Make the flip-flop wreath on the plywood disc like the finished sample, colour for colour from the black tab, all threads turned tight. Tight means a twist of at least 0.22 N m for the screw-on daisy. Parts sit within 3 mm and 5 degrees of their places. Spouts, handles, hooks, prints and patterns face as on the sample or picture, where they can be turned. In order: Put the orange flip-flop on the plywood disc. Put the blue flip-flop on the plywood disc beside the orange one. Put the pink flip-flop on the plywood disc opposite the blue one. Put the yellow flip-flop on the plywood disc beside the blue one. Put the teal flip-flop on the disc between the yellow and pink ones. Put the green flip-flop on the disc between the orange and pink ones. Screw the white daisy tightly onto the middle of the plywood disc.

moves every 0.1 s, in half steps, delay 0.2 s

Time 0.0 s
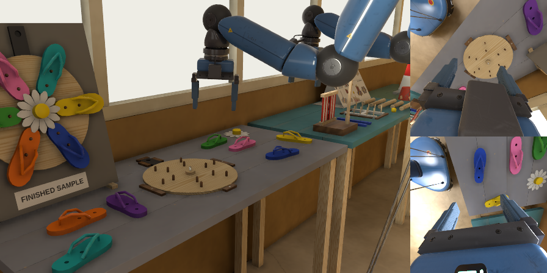C515 R589552608492600499426494567094e654517561 L507556519497600504400496509094e575523481

hold
B501500500
B504501502
R500500500 L500500500 B509503504
B513504505
B517505506
B521506508
B524507510
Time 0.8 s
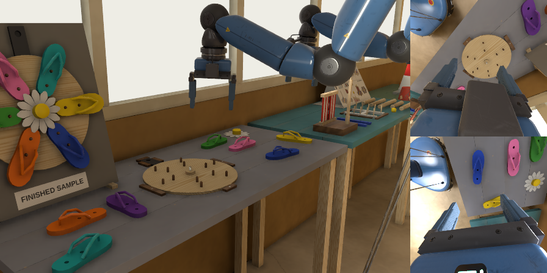C515 R585552609492600500425494566094e650517563 L504556519496600504400496508094e572523482

B526508511
B528509511
B531509512
B532509513
B533510513
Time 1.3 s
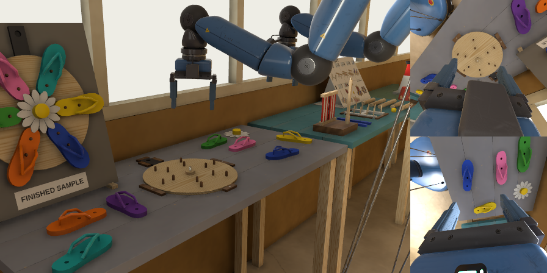C515 R568552615492600499423494563094e635517571 L490556521496600504400496504094e561523487

B533510513
B533510513
B532509513
B531509512
B529508512
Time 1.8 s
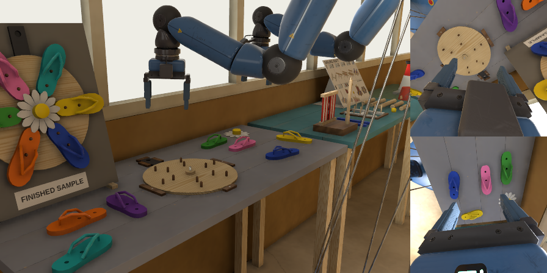C515 R545552620492600499420495559094e614517580 L472556523496600504400496499094e545523492

B526508511
B523507509
B520506508
B517505507
B513504505
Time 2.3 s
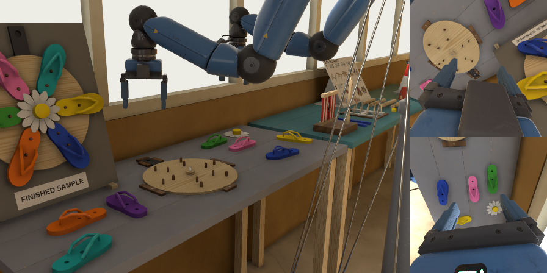C515 R526553624492600498417495556094e597517587 L457556524496600503400497495094e531523496

B509503503
B505501502
hold
hold
hold
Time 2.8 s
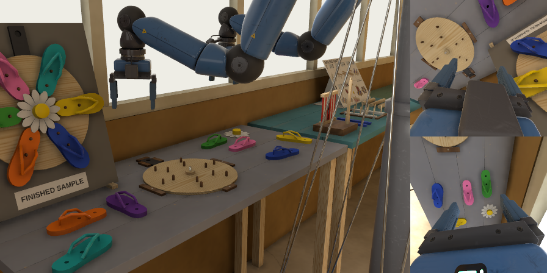C515 R517553626492600498416495554094e589517590 L451556524496600503400497493094e525523498

hold
hold
hold
L497510494499504504475
L496522484495510509500
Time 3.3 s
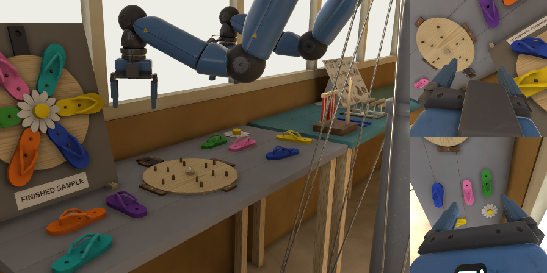C515 R518552626492600498416494554094e589517590 L451556524496600503400496493094e525523498

L492538471493516521500
L486554458493524533500
L480568444490532546500
L477578437485536553500
L476586433478536544500
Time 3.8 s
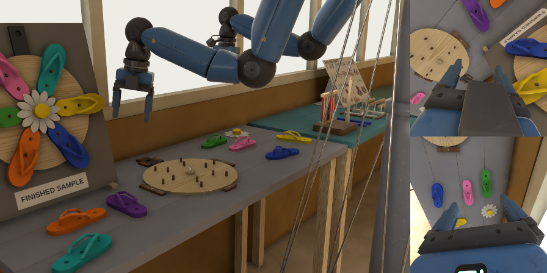C515 R518552626492600498416495554094e589517590 L449565518481598500402481506069e534527494

L476592433470534529500
L474592433457530510500
L474588433445526494500
L475570439439522486500
L478550445441518484500
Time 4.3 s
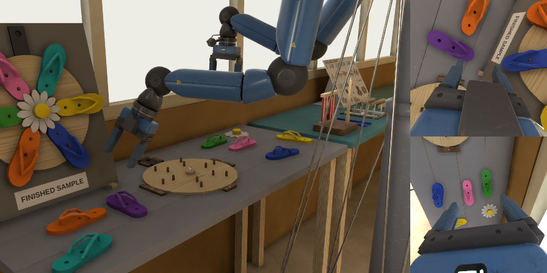C515 R518552626492600498416494554094e589517590 L442589500451587489420460545069e548530489

L481528454452514489500
L487512465465512495500
L495504478479508497500
L499500490492504499500
hold
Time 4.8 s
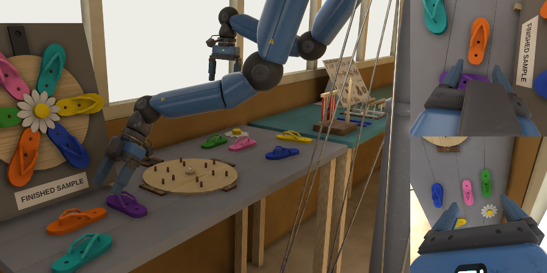C515 R518552626492600498416495554094e589517590 L436601486455578457427497569069e535527492

L500500500498500500500
hold
L498498500
hold
hold
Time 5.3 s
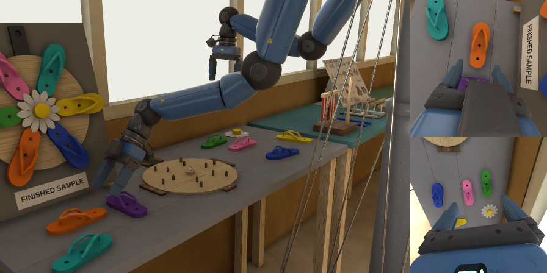C515 R518552626492600498416494554094e589517590 L436602484455576454429500570069e534527493

hold
L502498498
hold
hold
hold
L495510495
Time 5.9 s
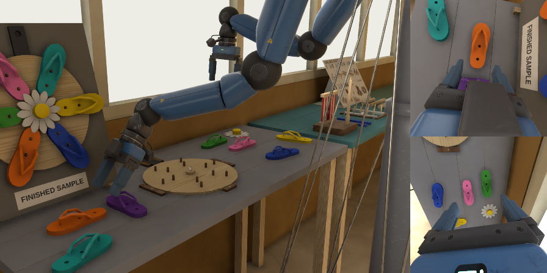C515 R518552626492600498416494554094e589517590 L436601484455576454428500570069e534527493

L490522485
L482534476
L476544471502498500500
L476540475
L483530480500500500460
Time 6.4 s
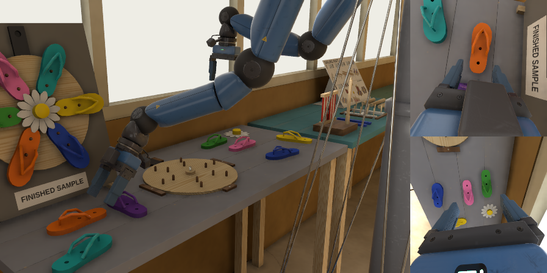C515 R518552626492600498416494554094e589517590 L433607480455576454428500570069e530526493

L490518489500500500460
L495508495500500500460
hold
L502500498500500500460
L502500498500500500460
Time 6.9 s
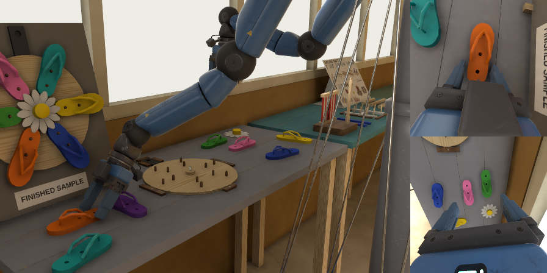C515 R518552626492600498416494554094e589517590 L429614477455577454428500569052e519521493

L500500500500500500490
L500500500500500500490
L500500500500500500490
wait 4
L500488500500500500506
L500472502
L507450507500496500500
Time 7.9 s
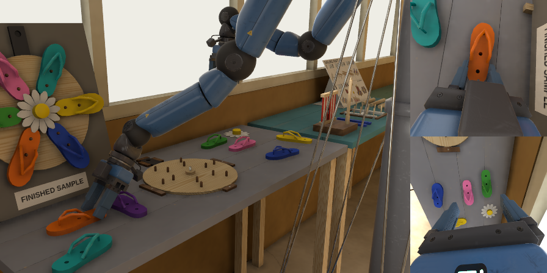C515 R518552626492600498416494554094e589517590 L429614476455577454428500569046e519521493

L520434515500490500500
L550438537500478500500
L577454560498464500500
L591472570498456500500
L593486574500454500500
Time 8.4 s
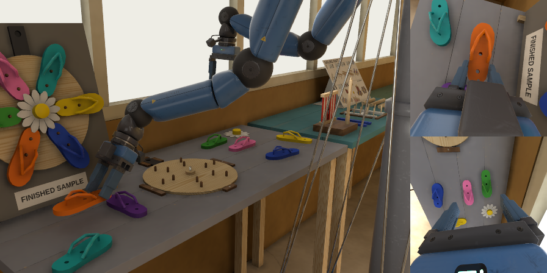C515 R518552626492600498416494554094e589517590 L435600481460577451422500563046e531526493

L596494575500454500500
L596496577500454498500
L598500577500452498500
L598502577500452500500
L600506577500452500500
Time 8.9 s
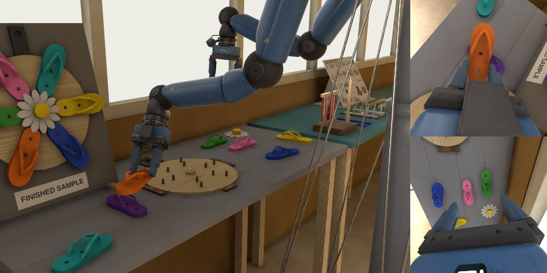C515 R518552626492600498416495554094e589517590 L461596501484577438403500525046e536527499

L598510577500452498500
L589512570500456498500
L575516560500462500500
L552524541500474500500
L529530522500486500500
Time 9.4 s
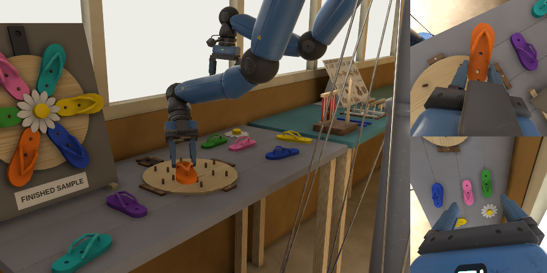C515 R518552626492600498416494554094e589517590 L487598522512577437402500482046e535525508

L511522508500494500500
L502512502
L500506500
L500502500
hold
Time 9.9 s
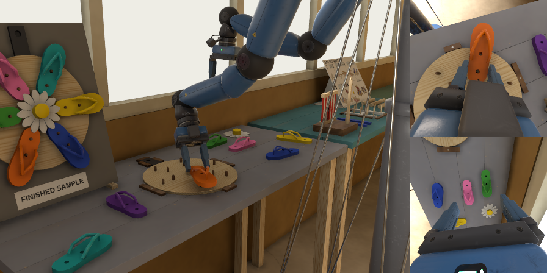C515 R518552626492600498416494554094e589517590 L495604528520576439405500469046e533523513

hold
L500504502500498500500
L500510502
L498512502
L498512502
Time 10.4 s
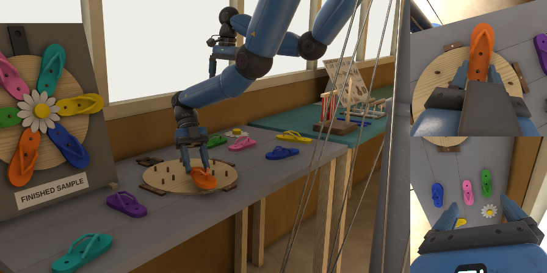C515 R518552626492600498416494554094e589517590 L495605528520577439405500469046e532522513

L500514500
L502516500
L502514500
L500512500
L500510500
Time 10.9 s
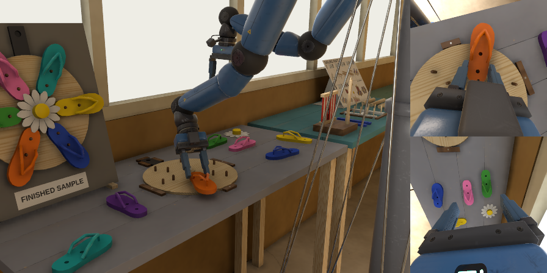C515 R518552626492600498416494554094e589517590 L495609528520577439405500469046e530521516

L500508500
L500504500
hold
hold
L500500500500500500523
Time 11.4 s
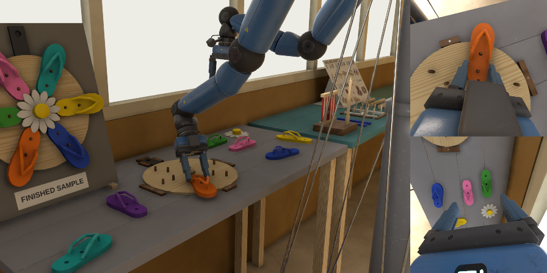C515 R518552626492600498416494554094e589517590 L495611528520577439405500468046e528519518

hold
hold
hold
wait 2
L500494500
L500484500
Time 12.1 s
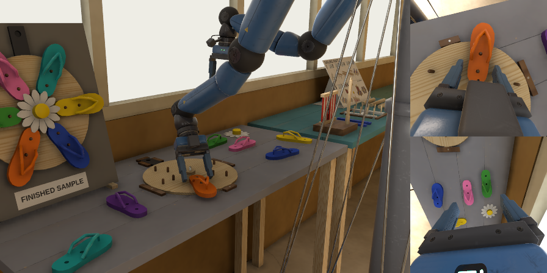C515 R518552626492600498416494554094e589517590 L495611528520576439405500468069e528519518

L505468503502502500500
L511450508506504501500
L523448519515510506500
L537466531530518512500
L546480538538522515500
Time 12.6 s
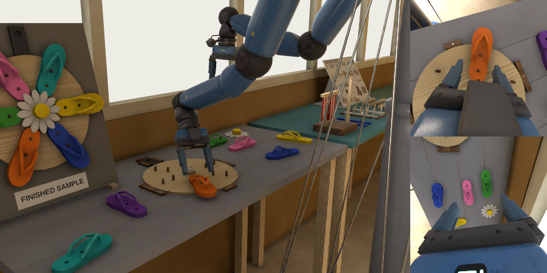C515 R518552626492600498416495554094e589517590 L496605530519578441405500470069e534523512

L549490544547526520500
L553494549560530524500
L556494551568532525500
L558490552572532524500
L562486556570534522500
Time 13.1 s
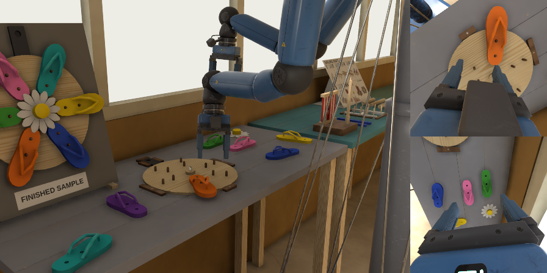C515 R518552626492600498416495554094e589517590 L508599541494597476401492491069e556530490

L565484561568536521500
L573484570559540516500
L582486579546542510500
L586494583525544503500
L588504582503544495500
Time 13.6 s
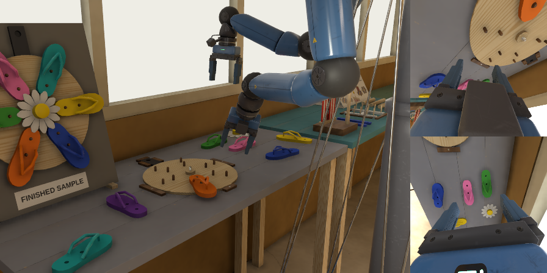C515 R518552625492600498416494554094e589517590 L526595557479589541405471513069e569526461

L587512585488546486500
L584520581479548479500
L584522579480548473500
L584520577487548464500
L579514572495546462500
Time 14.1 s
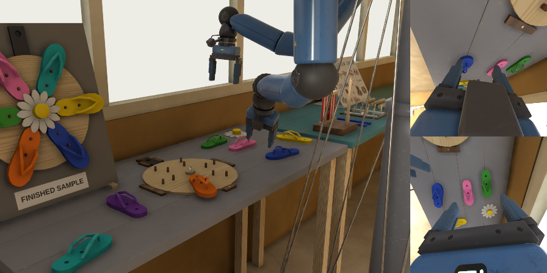C515 R518552626492600498416494554094e589517590 L549597579506588547417478551069e560530475

L568510563505540467500
L556506551512530472500
L540502537513520480500
L526500525510512488500
L514500512505506495500
